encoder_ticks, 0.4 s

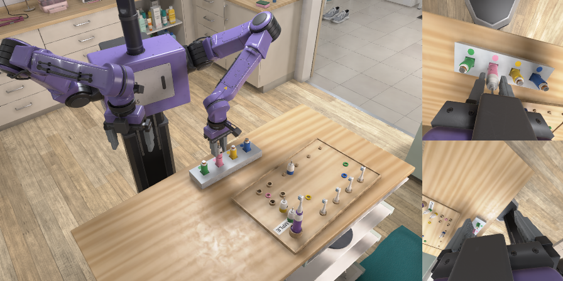R joints 152 28 46 94 109 104 -137, 475 -159 366, 0 0 -100, -57 -82 0, 94. L joints 132 43 41 132 -58 -69 -77, 367 164 110, 0 0 -100, -20 98 0, 33. Torso joints 787. Base. Camera 1244 -270 1004, -69 32 -65, 46 89 -5
3781,2372,2566,3115,3283,3229,493,94,3555,2539,2514,3553,1385,1265,1171,33,787,0,0,2048

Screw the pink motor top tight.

3781,2372,2567,3115,3283,3229,493,94,3645,2446,2423,3552,1435,1383,1747,33,787,0,0,2048
